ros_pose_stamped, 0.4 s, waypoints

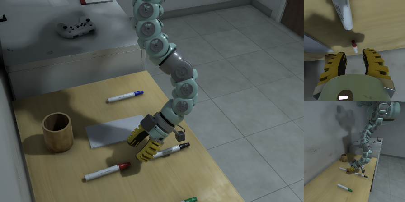R 419 -191 812, 1 -71 -70, 100 0 1, 40. Camera 998 -461 1553, -67 35 -66, 42 90 5
pose: {position: {x: 0.4189, y: -0.1915, z: 0.8122}, orientation: {x: 0.653, y: 0.652, z: -0.268, w: 0.278}}
gripper: {position: 0.0400}

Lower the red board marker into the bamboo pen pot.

pose: {position: {x: 0.4207, y: -0.2404, z: 0.7672}, orientation: {x: 0.652, y: 0.652, z: -0.272, w: 0.275}}
gripper: {position: 0.0201}
